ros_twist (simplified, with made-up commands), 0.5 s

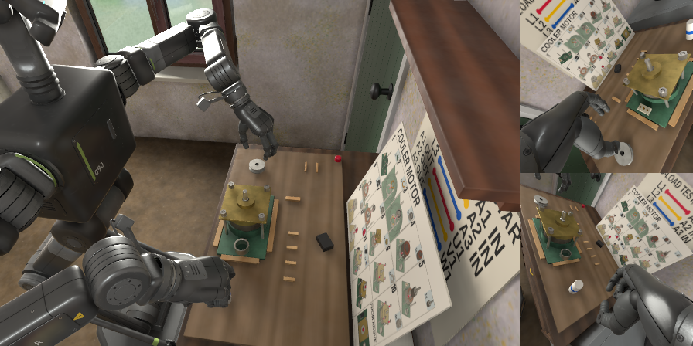R 393 -274 162, -1 0 -100, 81 58 -1, 9, tips 17 30 106, 18 65 108, 6 43 74, -10 40 66, -21 39 59. L 411 166 135, 1 2 -100, -89 45 0, 58, tips 15 -10 124, 24 -83 125, 6 -84 125, -10 -40 66, -21 -39 60. Base. Camera 546 -530 744, -13 70 -70, 99 15 -3

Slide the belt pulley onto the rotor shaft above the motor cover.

right_twist: {linear: {x: -0.001, y: 0.001, z: 0.001}, angular: {x: 0.00, y: 0.00, z: 0.00}}
right_gripper: {position: 0.009}
right_thumb: {thumb_x: 0.000, thumb_y: 0.000, thumb_z: 0.000}
right_index: {index_x: 0.000, index_y: 0.000, index_z: 0.000}
right_middle: {middle_x: 0.000, middle_y: 0.000, middle_z: 0.000}
right_ring: {ring_x: 0.000, ring_y: 0.000, ring_z: 0.000}
right_little: {little_x: 0.000, little_y: 0.000, little_z: 0.000}
left_twist: {linear: {x: -0.022, y: 0.090, z: -0.145}, angular: {x: -0.03, y: 0.01, z: 0.21}}
left_gripper: {position: 0.058}
left_thumb: {thumb_x: 0.000, thumb_y: 0.000, thumb_z: 0.000}
left_index: {index_x: 0.000, index_y: 0.000, index_z: 0.000}
left_middle: {middle_x: 0.000, middle_y: 0.000, middle_z: 0.000}
left_ring: {ring_x: 0.000, ring_y: 0.000, ring_z: 0.000}
left_little: {little_x: 0.000, little_y: 0.000, little_z: 0.000}
cmd_vel: {linear: {x: 0.000, y: 0.000}, angular: {z: 0.000}}
